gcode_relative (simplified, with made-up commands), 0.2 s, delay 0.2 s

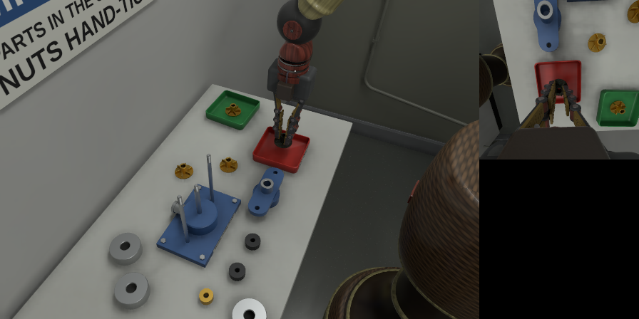R 514 95 66, 0 1 -100, 98 18 1, 15. Camera 229 692 670, 39 -56 -73, -82 -57 0

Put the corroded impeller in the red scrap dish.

G91 G1 X0.6 Y0.0 Z-11.2 A0.0 B0.0 C0.0 S11.0
